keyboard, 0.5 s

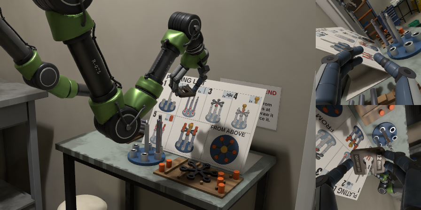R 100 286 1179, -19 95 25, -87 -4 -49, 57, tips 0 -37 144, 12 37 146, -12 37 146. L -71 441 1359, 76 -3 -65, -46 67 -58, 20, tips 0 19 145, 12 -18 147, -12 -18 147. Camera 1389, 1 28 96, 100 -3 0

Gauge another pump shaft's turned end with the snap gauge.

R> x15 L> a8 f14 w24 i33 e25 l12 x1
